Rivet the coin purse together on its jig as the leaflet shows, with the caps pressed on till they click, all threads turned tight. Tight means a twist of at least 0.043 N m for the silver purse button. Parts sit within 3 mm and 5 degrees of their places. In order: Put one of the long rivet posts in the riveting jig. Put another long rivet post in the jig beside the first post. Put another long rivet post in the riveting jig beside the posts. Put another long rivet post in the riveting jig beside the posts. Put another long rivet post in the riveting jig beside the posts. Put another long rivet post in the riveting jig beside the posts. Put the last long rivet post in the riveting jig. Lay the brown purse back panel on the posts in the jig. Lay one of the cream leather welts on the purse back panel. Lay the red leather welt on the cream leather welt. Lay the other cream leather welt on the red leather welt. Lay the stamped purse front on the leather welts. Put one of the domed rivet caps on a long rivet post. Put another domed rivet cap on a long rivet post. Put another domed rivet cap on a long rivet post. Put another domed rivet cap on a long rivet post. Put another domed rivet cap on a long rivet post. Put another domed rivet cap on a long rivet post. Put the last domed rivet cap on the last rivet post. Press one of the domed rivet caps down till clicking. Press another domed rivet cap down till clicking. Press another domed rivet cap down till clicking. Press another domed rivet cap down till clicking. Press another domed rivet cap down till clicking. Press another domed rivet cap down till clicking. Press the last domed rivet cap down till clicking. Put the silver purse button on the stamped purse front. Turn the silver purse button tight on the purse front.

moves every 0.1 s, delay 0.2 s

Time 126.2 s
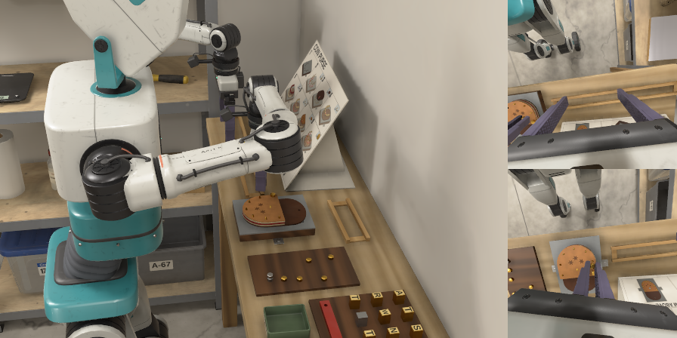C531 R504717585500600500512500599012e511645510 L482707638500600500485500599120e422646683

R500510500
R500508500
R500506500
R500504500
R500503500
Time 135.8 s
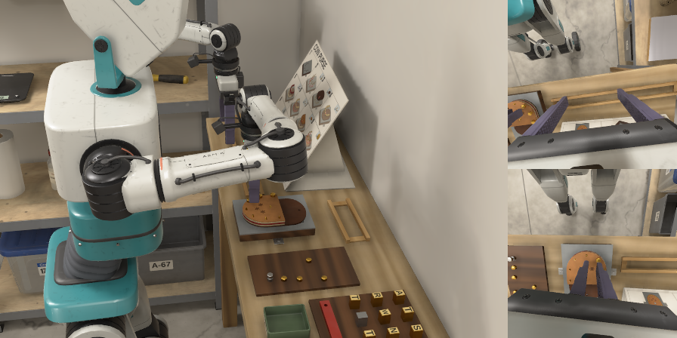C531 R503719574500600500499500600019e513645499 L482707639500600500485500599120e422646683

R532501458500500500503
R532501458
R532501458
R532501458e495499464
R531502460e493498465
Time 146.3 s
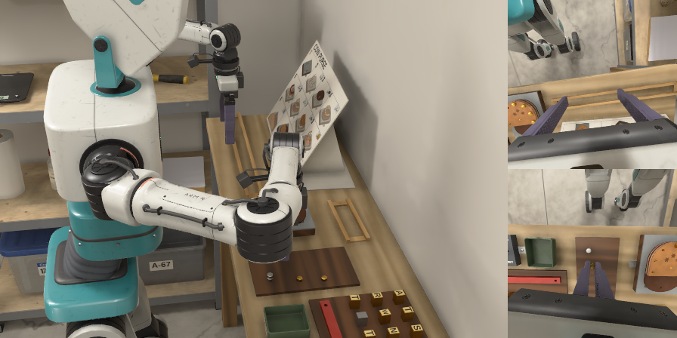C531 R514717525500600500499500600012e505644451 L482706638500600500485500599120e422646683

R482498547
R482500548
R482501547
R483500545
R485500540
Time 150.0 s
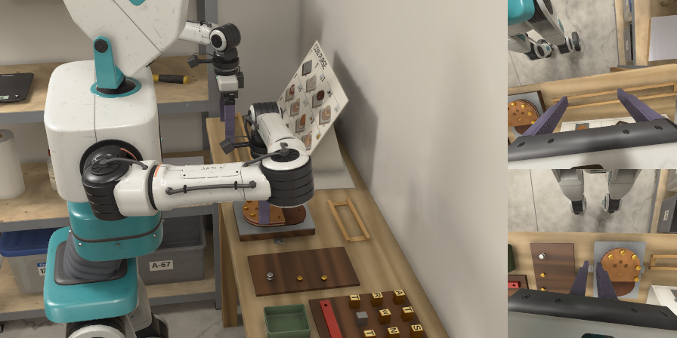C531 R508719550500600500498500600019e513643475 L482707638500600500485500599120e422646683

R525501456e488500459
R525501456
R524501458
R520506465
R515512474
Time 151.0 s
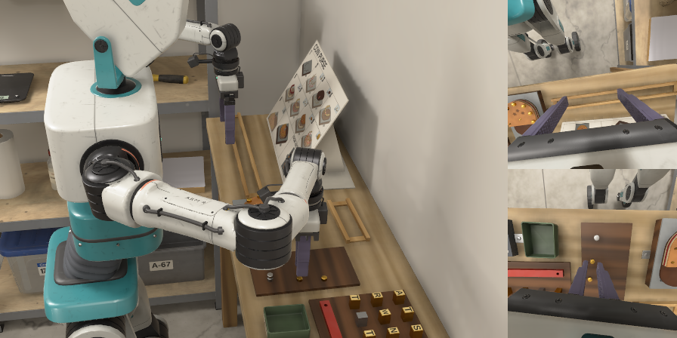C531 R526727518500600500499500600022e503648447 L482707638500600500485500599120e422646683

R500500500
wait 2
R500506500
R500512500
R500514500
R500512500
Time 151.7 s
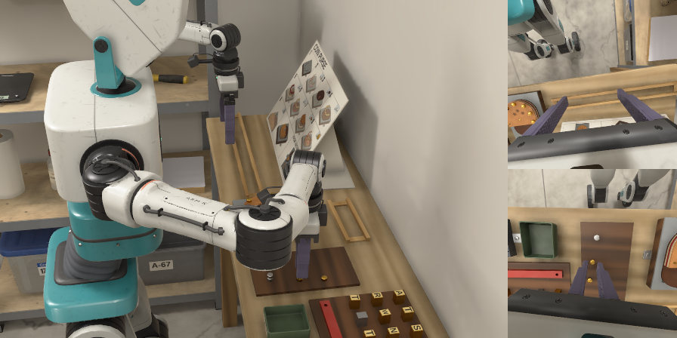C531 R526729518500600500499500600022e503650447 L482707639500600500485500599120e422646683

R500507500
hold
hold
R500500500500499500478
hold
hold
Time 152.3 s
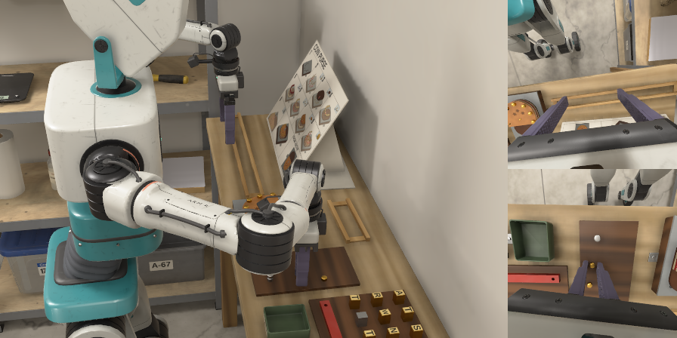C531 R526733518500600500498500600022e503651448 L482707638500600500485500599120e422646683

hold
hold
hold
R500499500
R500493500
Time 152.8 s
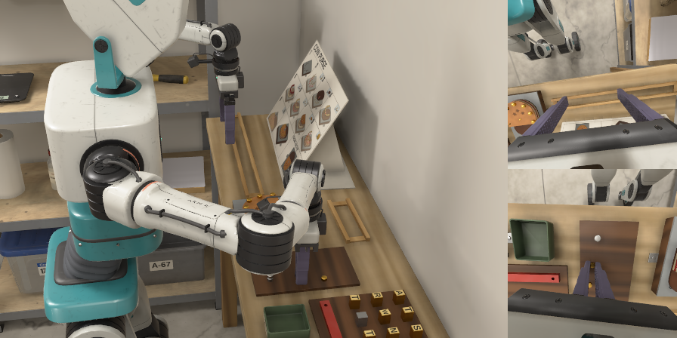C531 R526733518500600500498500600012e503651448 L482707638500600500485500599120e422646683

R500484500e499491499
R498471504e500484502
R495461511e502481507
R489465524e508482520
R484474537
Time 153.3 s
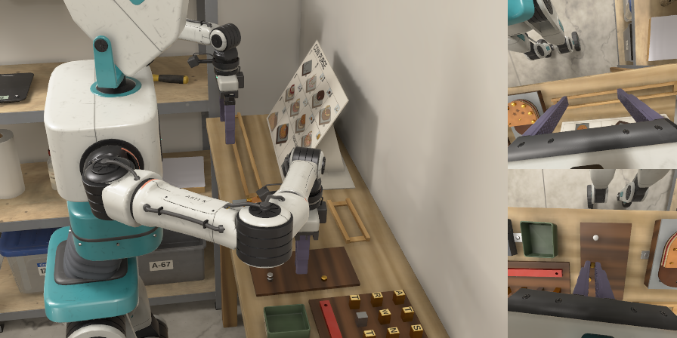C531 R525722520501600500498500600012e503645448 L482707638500600500485500599120e422646683

R481486546
R479496551
R478500552
R479500551
R481501546
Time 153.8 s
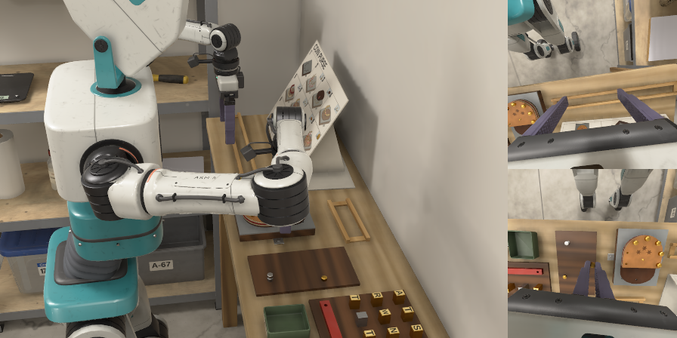C531 R515714545500600499498501600012e512641470 L482707639500600500485500599120e422646683

R483501539e502497539
R489504526
R495507513
R498506504
R500503501
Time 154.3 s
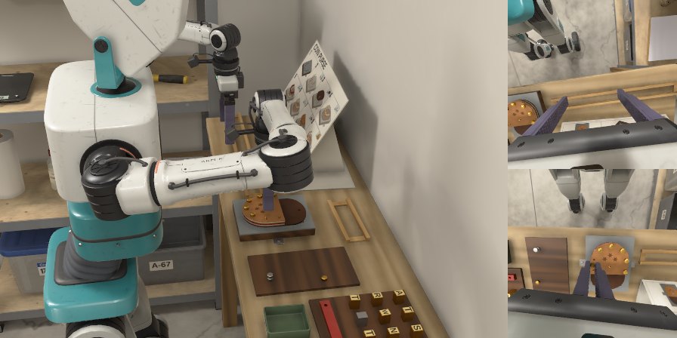C531 R508716562500600500498500600012e513641488 L482707639500600500485500599120e422646683

hold
hold
hold
R500507499
R500513499
R500513500
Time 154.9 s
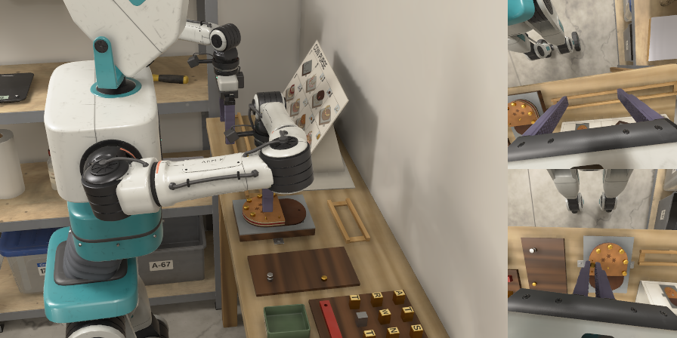C531 R508717563500600500498500600012e514642488 L482707638500600500485500599120e422646683

R500510501
R500507500
R500505500
R500505500
R500504500
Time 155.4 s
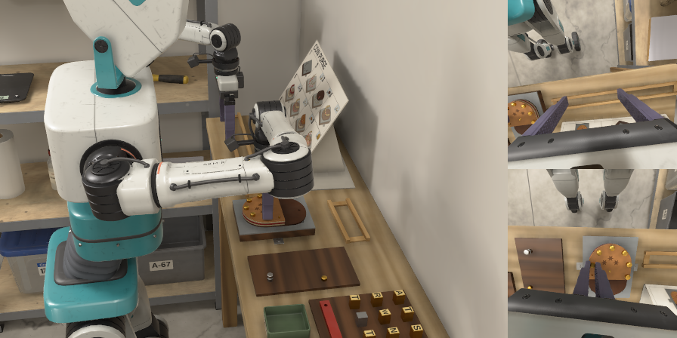C531 R508723563500600500498500600012e514644488 L482707639500600500485500599120e422646683

R500502500
hold
hold
R500501500500500500510
R500501500500500500507
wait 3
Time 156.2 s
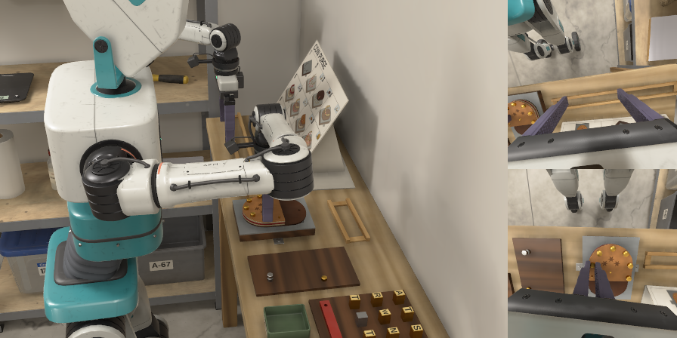C531 R508724563500600500498500600012e514645489 L482707638500600500485500599120e422646683

hold
R500497500
R500491500
R503488496
R507488490
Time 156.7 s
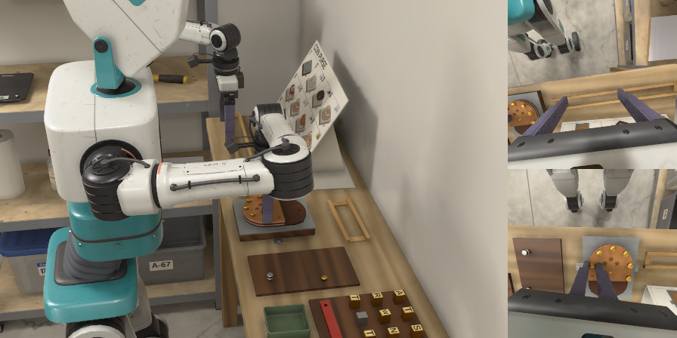C531 R508723563500600500498500600019e514644488 L482707639500600500485500599120e422646683

R514492481
R522497471
R527500464
R529501460
R530501459499501500503
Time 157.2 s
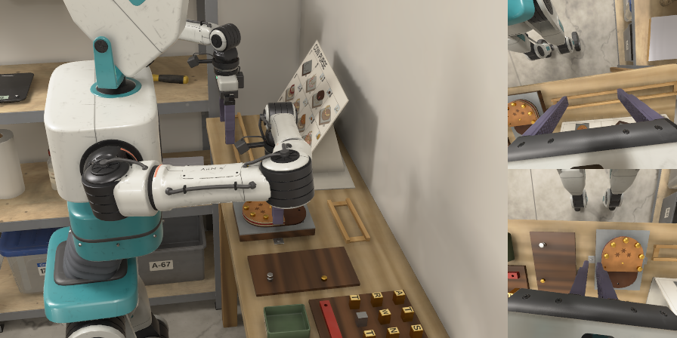C531 R517719550500600500498500600019e513643475 L482707638500600500485500599120e422646683

R530501459e492501468
R530501460e490498468
R530501460500500500500
R527504464
R521510471
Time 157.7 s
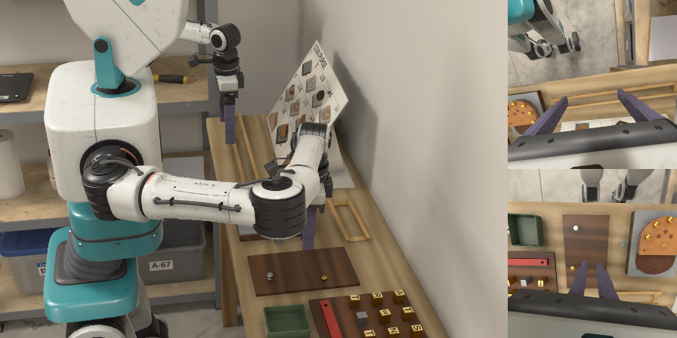C531 R533720528500600500499500600022e508644457 L482707639500600500485500599120e421646683

R514514481
R507517490
R502514496
R501508500
hold
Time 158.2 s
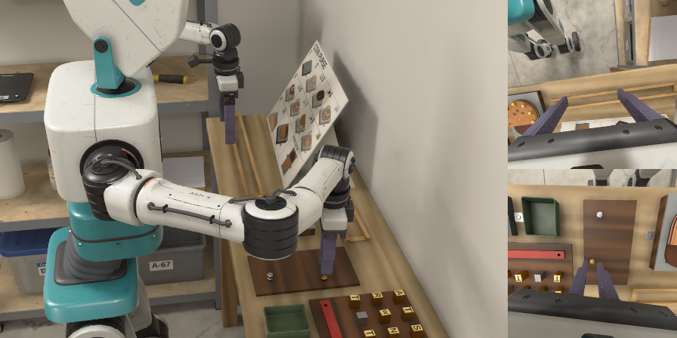C531 R539727518500600500498500600022e505648452 L482707638500600500485500599120e422646683

hold
hold
R500506500
R500512500
R500514500
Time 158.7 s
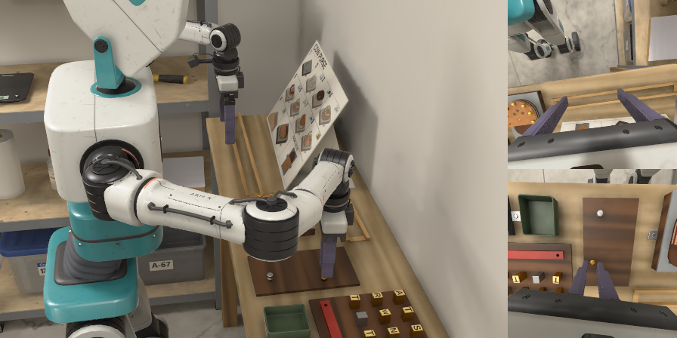C531 R539728518500600500499500600022e506649452 L482707638500600500485500599120e422646683

R500512500
R499507500
hold
R500500500
R501500500500500500478
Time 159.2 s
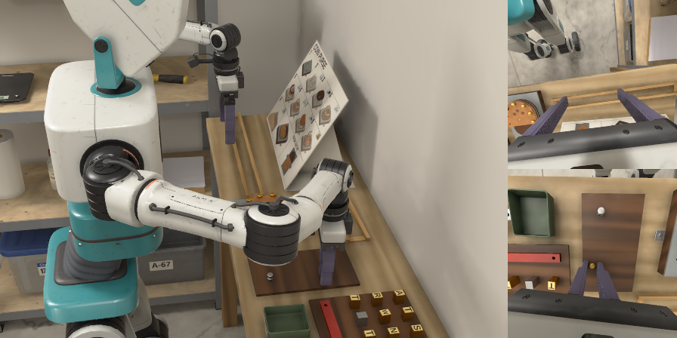C531 R539733518500600500499500600022e506651453 L482707638500600500485500599120e422646683

hold
hold
hold
hold
hold
R500499500
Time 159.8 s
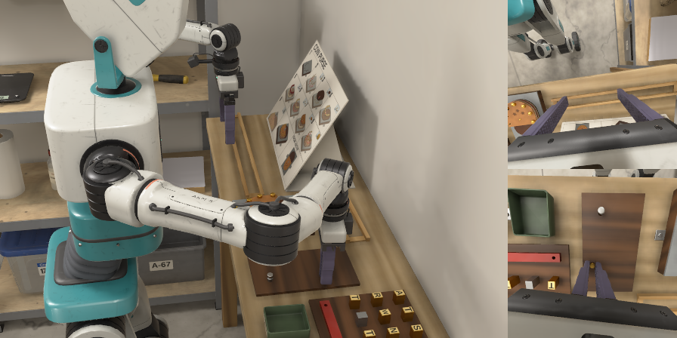C531 R539733518500600500499500600012e506651453 L482707638500600500485500599120e422646683

R500494500
R499487500
R498475502
R497466507
R492465517e503482510
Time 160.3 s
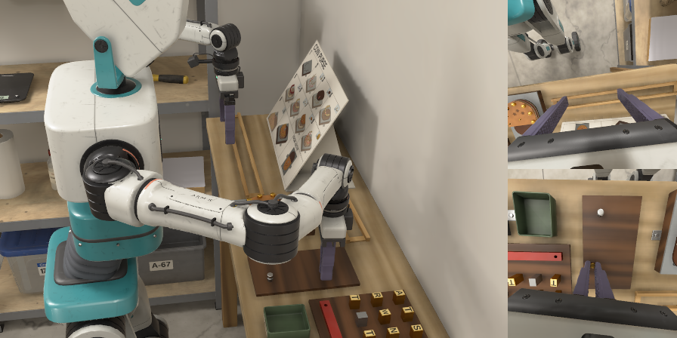C531 R539727519500600500499500600012e506649452 L482707638500600500485500599120e422646683

R485471527e506483518
R480482536e509489526
R477492542e510494530
R476498545e510496535
R476500545e509498537
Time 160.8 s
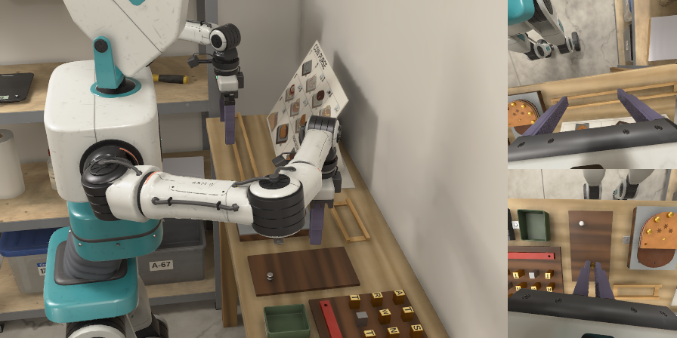C531 R531715534500600499499501600012e510642463 L482707638500600500485500599120e422646683

R476501545e507498538
R477500543
R479500538
R483501531
R490504519
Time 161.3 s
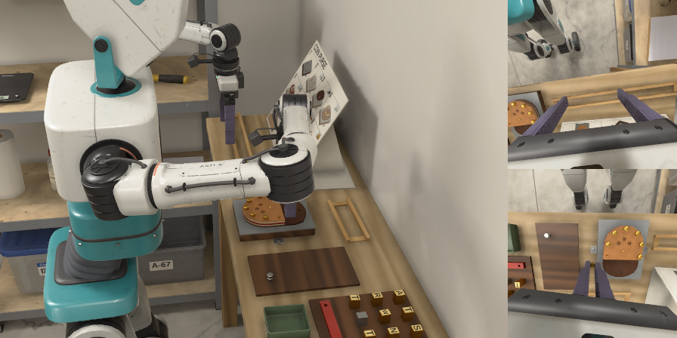C531 R519714558500600499499501600012e513640484 L482707639500600500485500599120e422646683

R496507509
R498507503
hold
R500501500
hold
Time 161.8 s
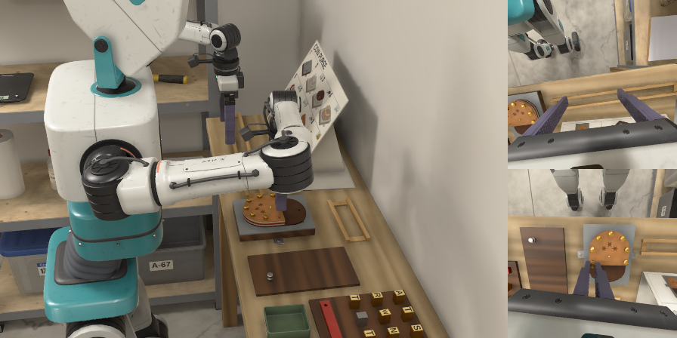C531 R516717564500600500499500600012e514642489 L482707638500600500485500599120e422646683

hold
R500506499
R500512499
R500513500
R500510500
R500508500
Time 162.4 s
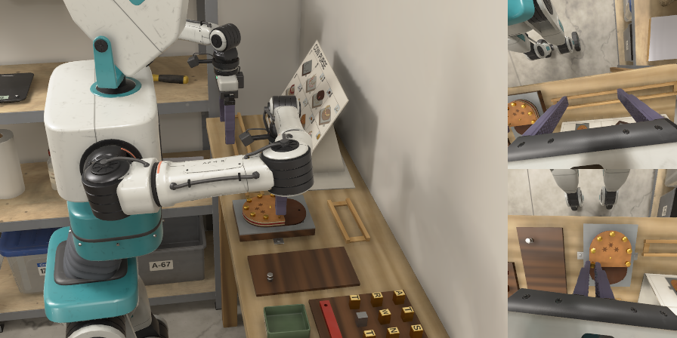C531 R516721564500600500499500600012e514644489 L482707638500600500485500599120e422646683

R500506500
R500504500
R500503500
R500502500
hold
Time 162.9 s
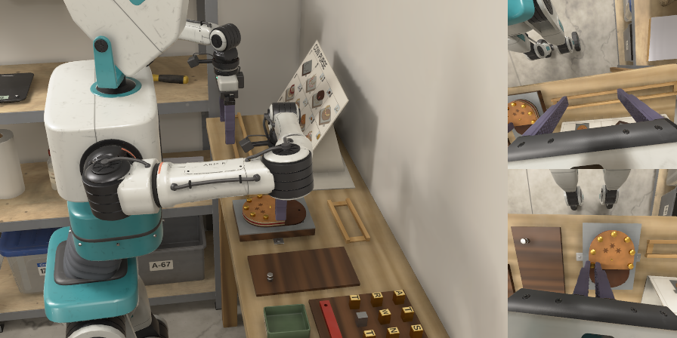C531 R516724564500600500499500600012e514645489 L482707639500600500485500599120e422646683

hold
R500501500500500500510
R500501500500500500507
hold
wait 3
R500497500
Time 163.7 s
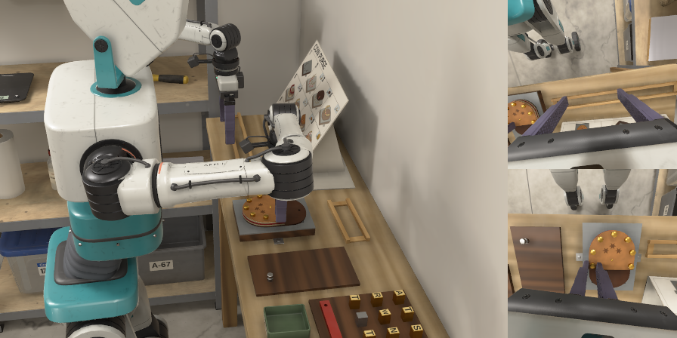C531 R516724564500600500499500600019e514646489 L482707638500600500485500599120e422646683

R500492500
R499489500
R498492500
R498496500
hold
hold
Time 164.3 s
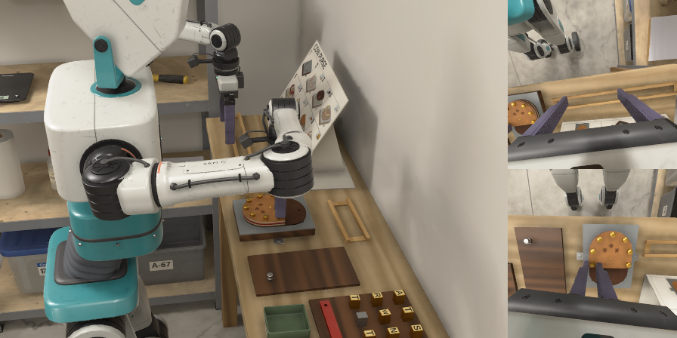C531 R515721564500600500499500600019e514644489 L482707638500600500485500599120e422646683

R500500500500500500481
hold
hold
hold
hold
hold
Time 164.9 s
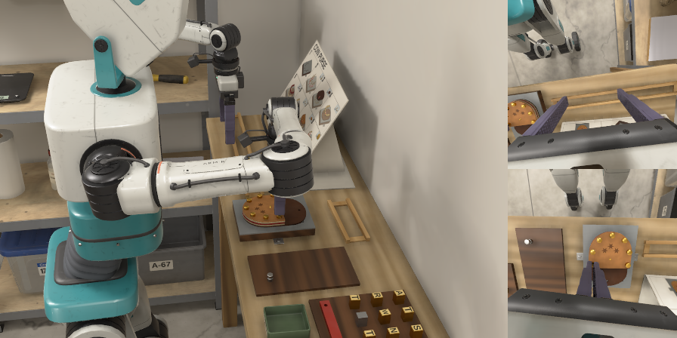C531 R515721564500600500499500600000e514644489 L482707638500600500485500599120e422646683

R500501500
R500507499
R500514499
R500515499
R499516498
R499517497
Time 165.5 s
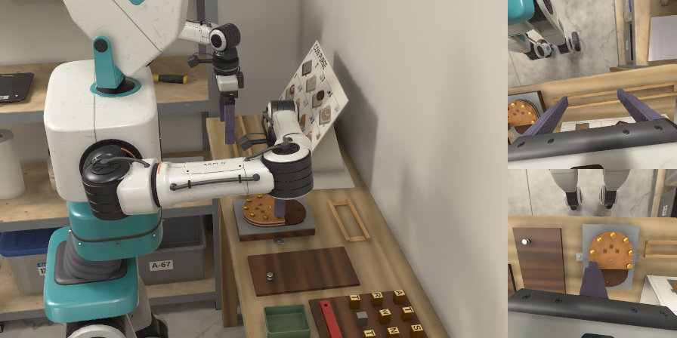C531 R515722564501600501499499600000e514645489 L482706638500600500485500599120e422646683

hold
hold
R499507497
R498499497
R493494498
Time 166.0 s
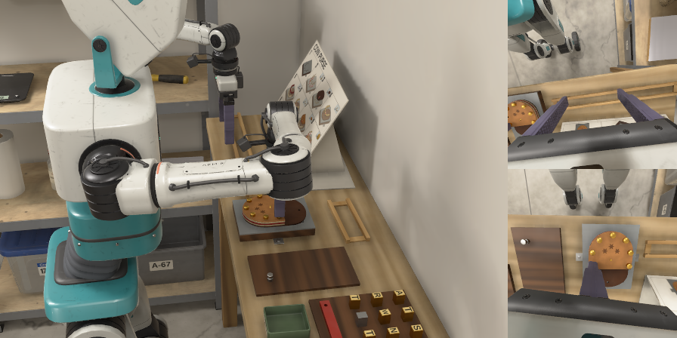C531 R515723563501600501499499600000e514645489 L482707638500600500485500599120e422646683

R486492498
R483493498
R484498499e499493501
R489503500
R495506500
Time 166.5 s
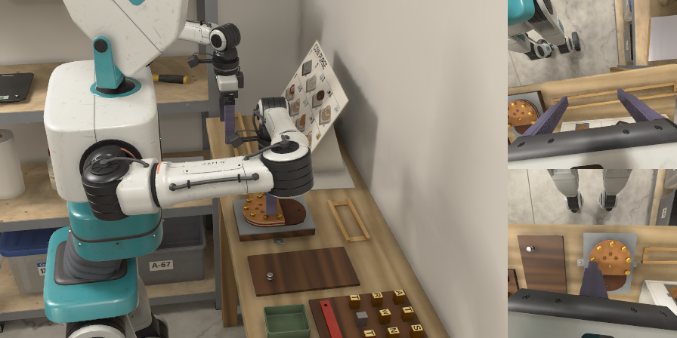C531 R509720563500600500499500600000e514642488 L482706638500600500485500599120e422646683

R498509499
R499511499
R500512498
R500516497
R499517497
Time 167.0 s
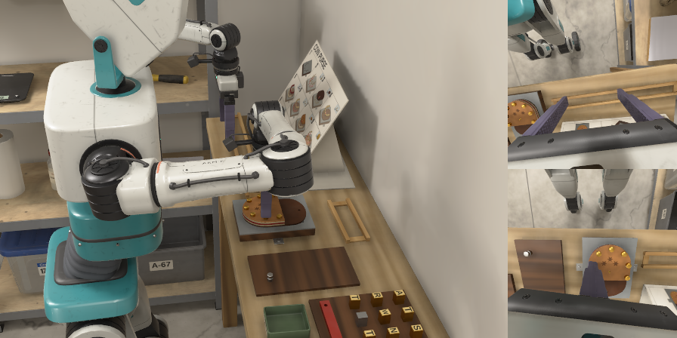C531 R507722563501600501499499600000e514643488 L482706638500600500485500599120e422646683

hold
hold
R500507497
R499499498
R493494501
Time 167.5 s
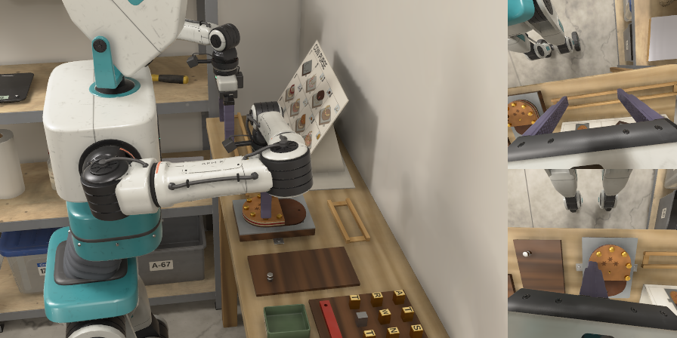C531 R507723562501600501499499600000e514643488 L482707638500600500485500599120e422646683

R487491504
R483493507
R483499507
R489503505
R495506502
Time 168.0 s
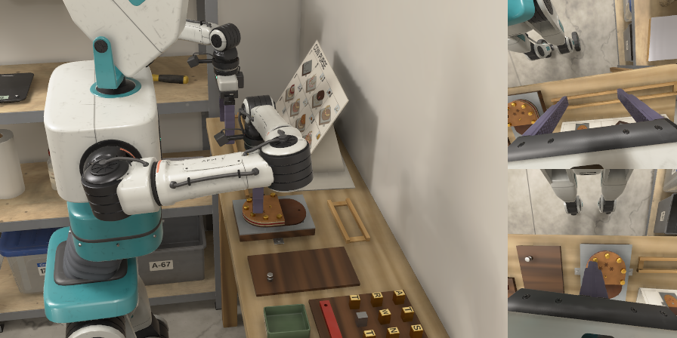C531 R501720565500600500499500600000e514642492 L482706639500600500485500599120e422646683

R499510500
R500512499
R500512498
R500516497
R500516497
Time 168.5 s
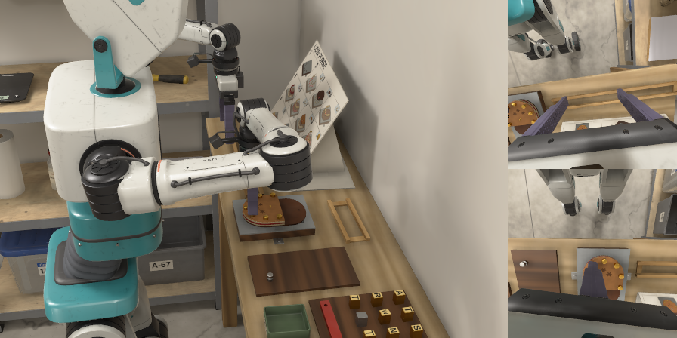C531 R499723565501600501499499600000e514643492 L482706638500600500485500599120e422646683

hold
hold
R500507497
R499499498
R496494504
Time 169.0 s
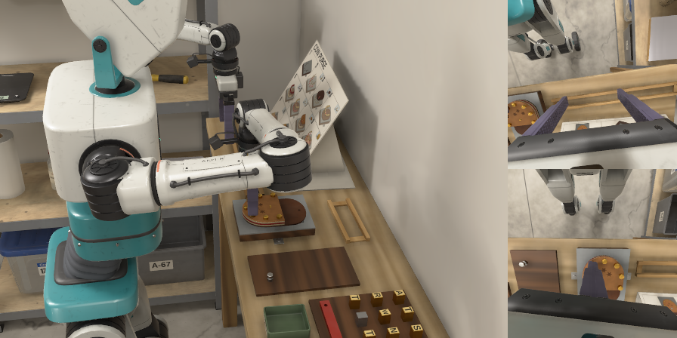C531 R499723565501600501499499600000e514643492 L482707638500600500485500599120e422646683

R493491512
R492493516
R492498516
R494504510
R497507504
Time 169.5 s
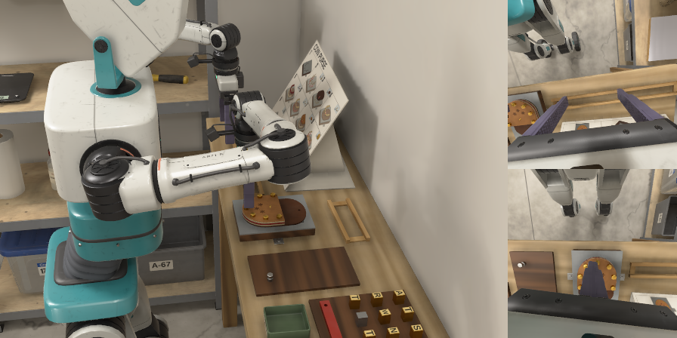C531 R496720571500600500499500600000e513642499 L482706639500600500485500599120e422646683

R499509501
R500511500
R500512499
R500516497
R500516497
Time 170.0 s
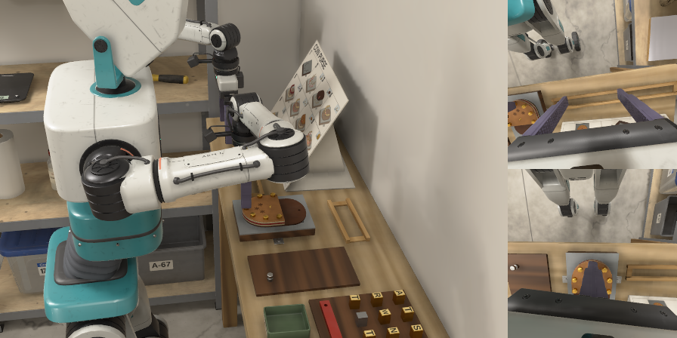C531 R495723572500600501499499600000e513644500 L482706638500600500485500599120e422646683

hold
hold
R500507497
R500499498
R502494506
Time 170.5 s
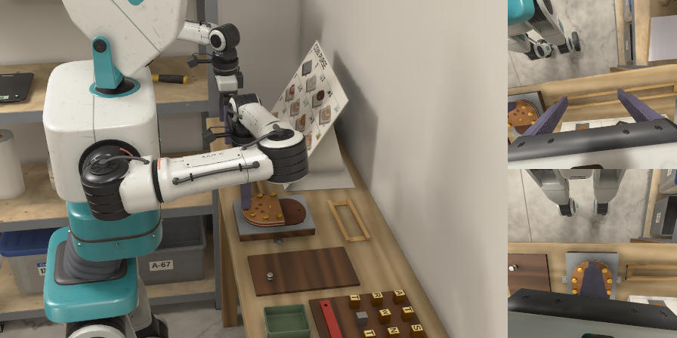C531 R495723572501600501499499600000e513644500 L482707638500600500485500599120e422646683

R503491514
R503494519
R503499518
R502503512
R501506505
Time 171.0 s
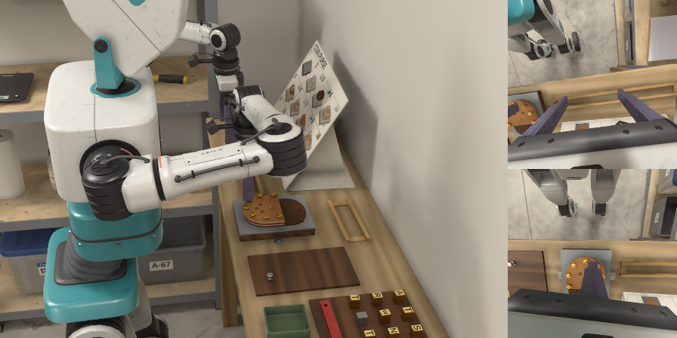C531 R497720579500600500499500600000e512643506 L482706639500600500485500599120e422646683

R501509501
R500511499
R500512499e500502501
R500516498
R500516497
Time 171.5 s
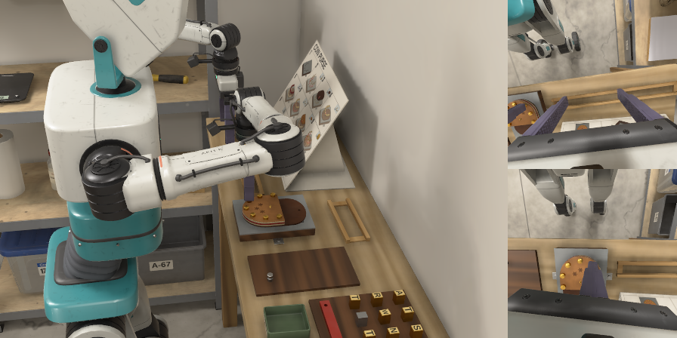C531 R497723580500600501499499600000e512644507 L482706638500600500485500599120e422646683

R500516497
hold
hold
R500507497
R501499498
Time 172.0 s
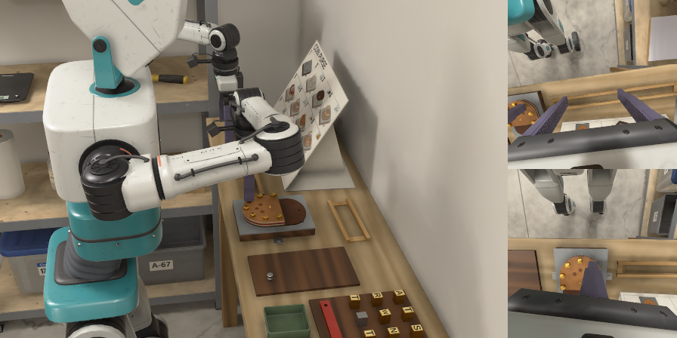C531 R497723580501600501499499600000e512644507 L481706638500600500485500599120e422646683

R506494503
R511491508
R514494512
R514499512
R510503508
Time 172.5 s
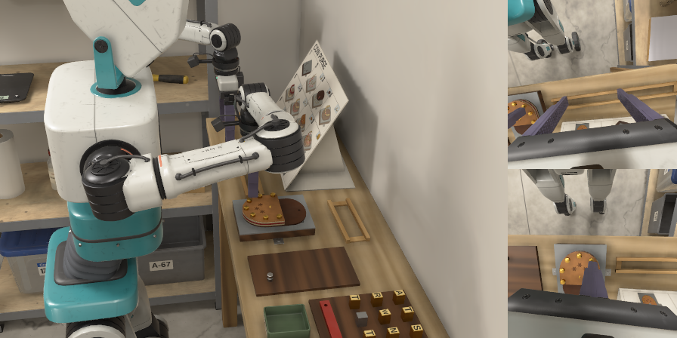C531 R501720583500600500499500600000e511643509 L482706638500600500485500599120e422646683

R504506503
R501510500
R500512499
R500513499
R499517498
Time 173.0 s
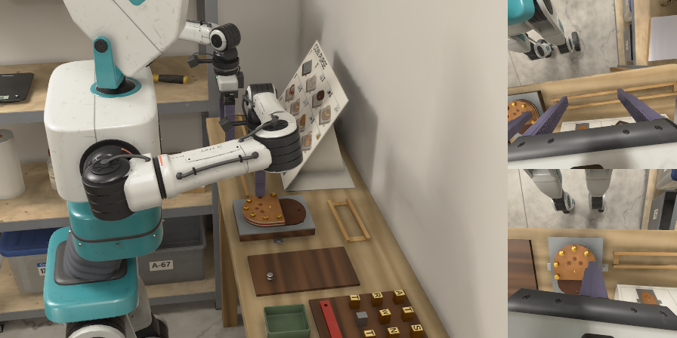C531 R504722585500600500499500600000e511645511 L482706638500600500485500599120e422646683

R499517498
hold
hold
R499507497
R500499498
R507494501
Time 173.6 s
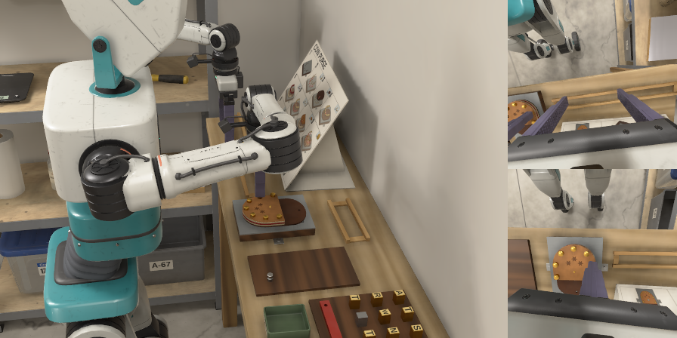C531 R504723585501600501499499600000e511645510 L482706638500600500485500599120e422646683

R514492503
R517494504
R517498504
R512503503
R506507501
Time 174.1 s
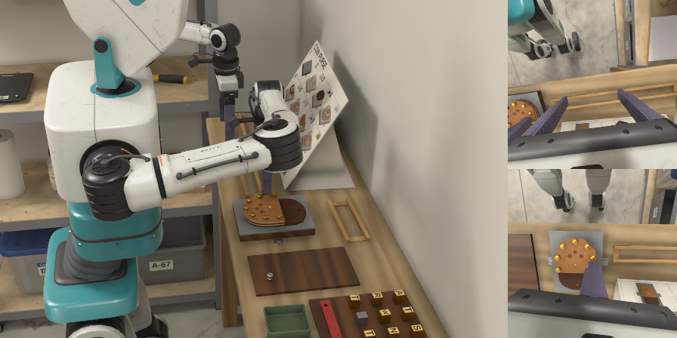C531 R510720586500600500499500600000e510645511 L482706638500600500485500599120e422646683

R502509500
R500511499
R499513499
R499517498
R499517498
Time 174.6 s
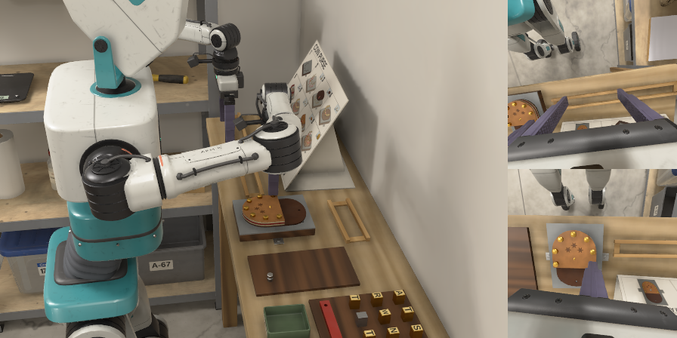C531 R512722586500600501499499600000e511646511 L482706638500600500485500599120e422646683

hold
hold
R499510498
R500503498
R499493495
R499484490500500500510
